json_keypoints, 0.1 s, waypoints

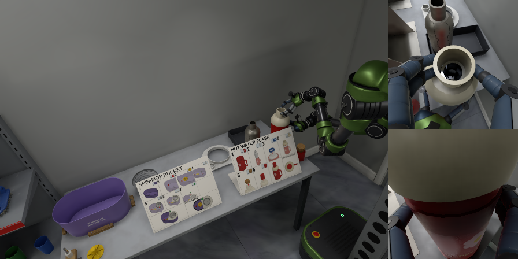R 616 67 152, 72 65 -24, 67 -74 1, 108, tips 0 -62 146, 12 63 147, -12 63 147. L 619 67 288, 38 66 -65, 87 -50 0, 49, tips 0 35 145, 12 -32 146, -12 -32 146. Base. Camera -336 1094 1205, 74 -31 -60, -47 -87 -14
{"right": {"points": [529.8, -11.7, 180.6, 572.8, 114.0, 151.3, 659.1, 19.4, 152.0], "thumb": [0.0, -62.3, 146.1], "index": [11.5, 62.8, 147.5], "middle": [-11.5, 63.0, 147.3]}, "left": {"points": [573.4, -12.2, 366.0, 648.7, 49.3, 287.5, 588.5, 83.9, 287.7], "thumb": [0.0, 34.5, 145.0], "index": [11.5, -32.3, 145.8], "middle": [-11.5, -31.7, 145.6]}, "base": [0.0, 0.0, 0.000]}

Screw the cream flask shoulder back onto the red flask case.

{"right": {"points": [529.6, -11.9, 181.1, 577.8, 108.2, 151.8, 653.8, 24.4, 152.2], "thumb": [0.0, -23.6, 145.6], "index": [11.5, 31.4, 148.6], "middle": [-11.5, 30.6, 148.4]}, "left": {"points": [573.1, -11.1, 359.0, 641.9, 53.3, 279.9, 594.6, 80.6, 279.8], "thumb": [0.0, -1.2, 132.1], "index": [11.5, -5.1, 137.6], "middle": [-11.5, -5.6, 137.5]}, "base": [-0.1, 0.4, 0.000]}
